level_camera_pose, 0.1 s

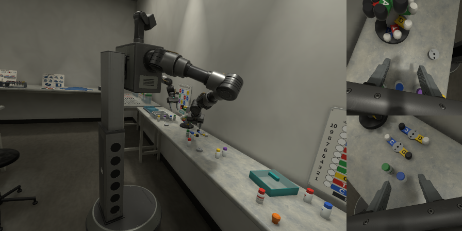R 189 353 1182, 12 81 58, 98 0 -21, 58. L 43 331 1637, 26 84 -47, -88 1 -47, 58. Base. Camera 467, 2 24 97, 100 -9 0
R547588545512581558598500479058 L511583659526584453412501453058 B500500500

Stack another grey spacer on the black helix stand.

R550593531515577562597500476058 L511583659526584453412500453058
